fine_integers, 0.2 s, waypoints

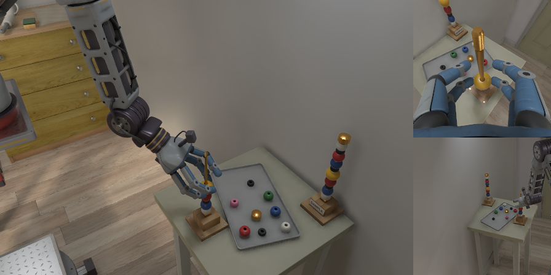R 608 -475 162, 50 -56 -66, -75 -66 0, 37, tips 18 -27 147, 18 26 147, -18 24 146, -18 -24 146. Camera 297 -957 761, 42 66 -62, 84 -54 0
60806,-47547,16213,23616,-10698,10703,3745,1842,-2705,14668,1842,2640,14691,-1842,2392,14649,-1842,-2379,14584

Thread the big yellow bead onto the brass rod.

60803,-47550,15912,23693,-10602,10722,4086,1842,-2904,14664,1842,2880,14687,-1842,2430,14470,-1842,-2415,14446
